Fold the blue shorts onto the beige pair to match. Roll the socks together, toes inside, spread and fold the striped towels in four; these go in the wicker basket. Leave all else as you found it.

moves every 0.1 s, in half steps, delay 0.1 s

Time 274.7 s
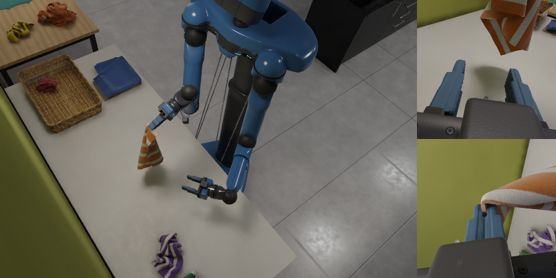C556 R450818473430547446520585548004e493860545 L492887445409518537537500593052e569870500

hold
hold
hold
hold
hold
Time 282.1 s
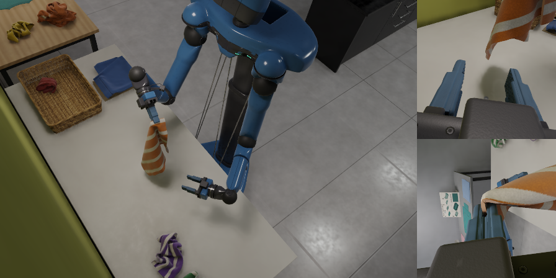C556 R457818482542547422456585528004e461858556 L492887445409518537537500593052e569870500

hold
hold
hold
hold
hold
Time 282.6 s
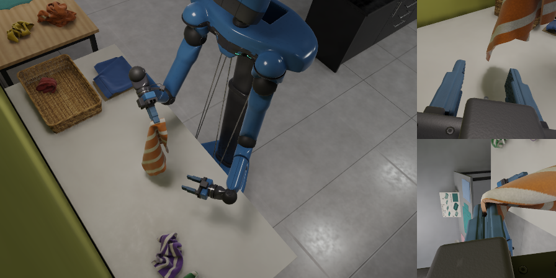C556 R457818482541547422456585528004e461858556 L492887445409518537537500593052e569870500

hold
hold
hold
hold
hold
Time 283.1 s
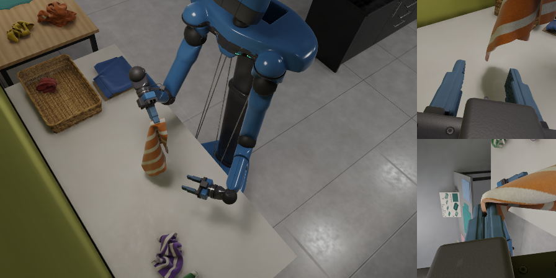C556 R457818482542547422456585528004e461858556 L492887445409518537537500593052e569870500

hold
hold
L494496509500506502500
L486490521501514504496
L480486532503520504500
L473484540505526503493
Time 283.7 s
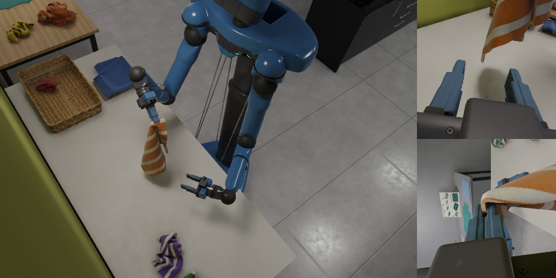C556 R457818482541547422456585528004e461858556 L490887447410516542542500591052e568870498

L472482542503528504500
L472480542503530504500
L472480544505530503500
L472480542503528506495
L474482542503528506500
